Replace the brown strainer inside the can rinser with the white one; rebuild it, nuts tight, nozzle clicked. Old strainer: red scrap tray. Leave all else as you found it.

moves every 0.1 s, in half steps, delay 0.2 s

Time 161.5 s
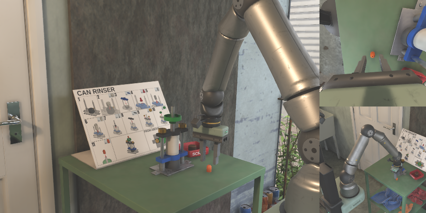C512 R542604516500600500419500558038e555476461

R500518500
hold
hold
R500500500500500500462
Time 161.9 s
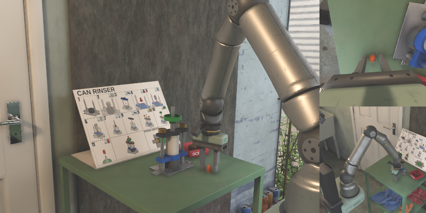C512 R542609516500600500419500558038e554478464

hold
hold
hold
R500498500
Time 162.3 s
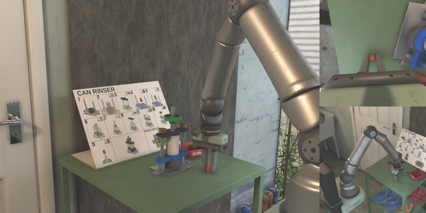C512 R542609516500600500419500558015e554478464

R500484500500496500500
R500466500500494500500
R500446500500492500500
R498428501500488500500
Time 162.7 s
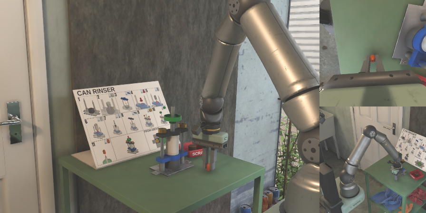C512 R542605516500600500417500556015e556476461

R493412502500488500500
R489404501500488500500
R482404503498488499500
R476410505498490499500
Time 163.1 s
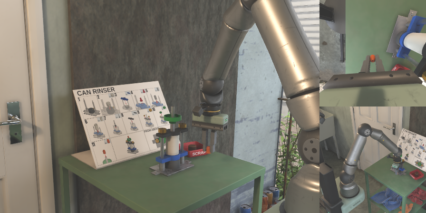C512 R541590516500600500413500550015e560470454

R468416509500490500500
R462420510500490500500
R453428511500490500500
R446436513500490500500
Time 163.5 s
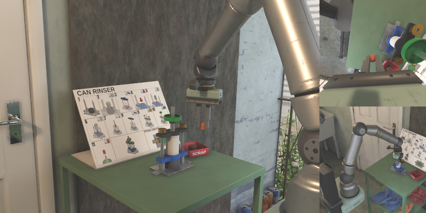C512 R535570518500600500409500542015e564465446

R442440512500490500500
R440446514500490500500
R440452514500490500500
R447460511500490500500
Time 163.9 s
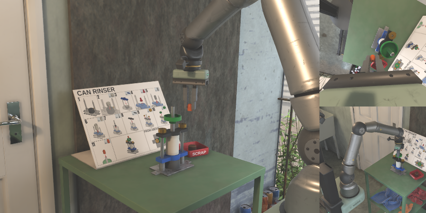C512 R523555521500600500406500535015e562465445

R457472510500492500500
R466486509500492500500
R480502505499494502500
R494512500499496502500
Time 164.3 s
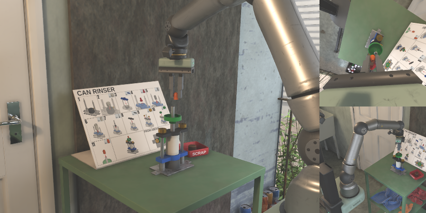C512 R512547523500600500404500529015e558468447

hold
hold
hold
R500510500
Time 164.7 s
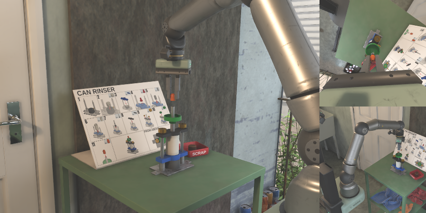C512 R510549523500600500403500526015e557469448

R499520502
R500524500
R500524500
R500520500
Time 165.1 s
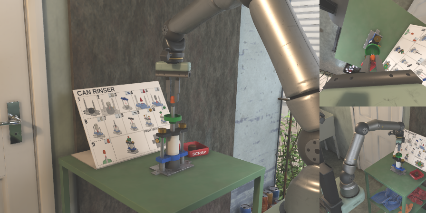C512 R510551524500600500403500526015e556469449

R500516500
R502512501
hold
hold
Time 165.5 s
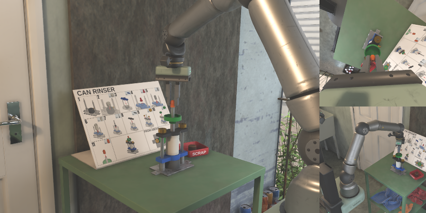C512 R510554524499600500403499526015e556469450

hold
R500514500
R500520500
R500526500
R500530500
R500534500
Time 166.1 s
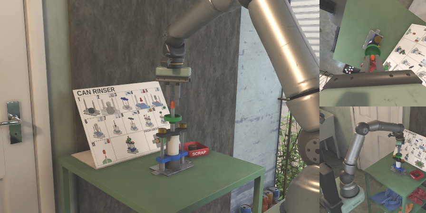C512 R510555524499600500403499526015e555470450

R500538500499500498500
hold
hold
hold
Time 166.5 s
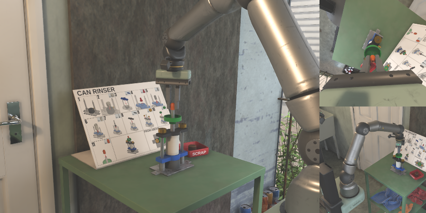C512 R510557524499600501404499526015e555470450

R501516498
R501508498
R500498500
R500492500
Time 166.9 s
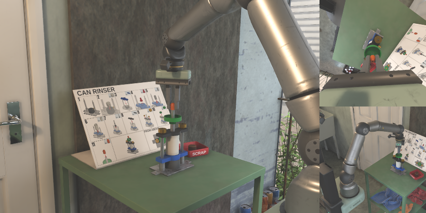C512 R511557524500600501403500526015e555470450

R500490500
hold
hold
hold
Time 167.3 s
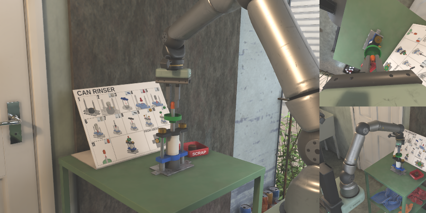C512 R511556524500600500403500526015e555470450

R500502500
R500506500
R500510500
R500508500
hold
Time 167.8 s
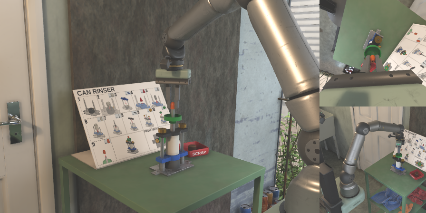C512 R511557524500600500403500526015e555470450

hold
R500504500500500500535
hold
hold
hold
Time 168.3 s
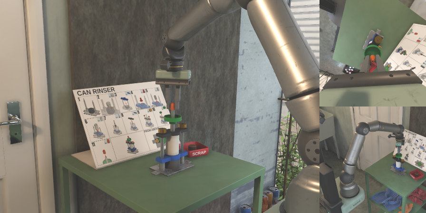C512 R511558524500600500403500526047e555470450

R500498500
R500494500
R500482500
R500468500
R504450493
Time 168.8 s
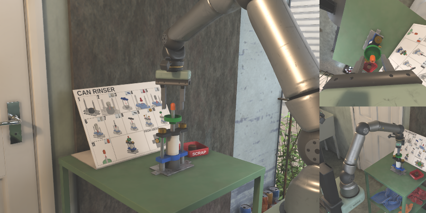C512 R511557524500600500403500526050e555470450

R511432483
R526428462
R543440438
R549460431
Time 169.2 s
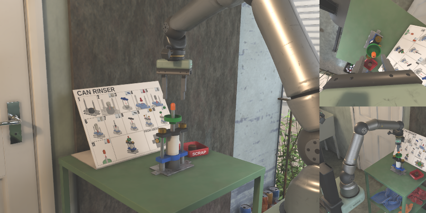C512 R512544521500600500403500526050e561466444

R542480442
R528494460
R515498477
R507500490
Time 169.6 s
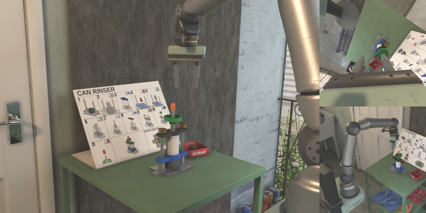C512 R522537507500600500403500526050e571460432

hold
hold
hold
hold
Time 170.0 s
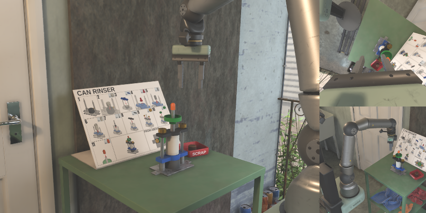C512 R523536505500600500403500526050e572459431

hold
hold
hold
hold
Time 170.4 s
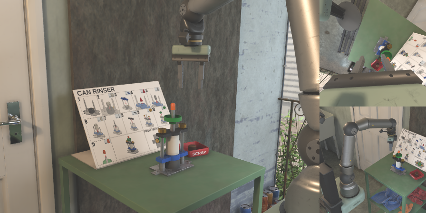C512 R523537505500600500403500526050e572459431

hold
hold
hold
hold
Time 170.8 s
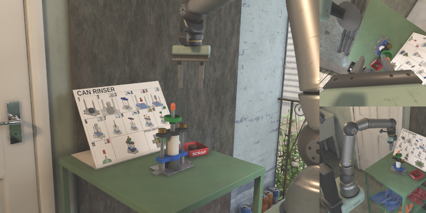C512 R523537505500600500403500526050e572460431

done
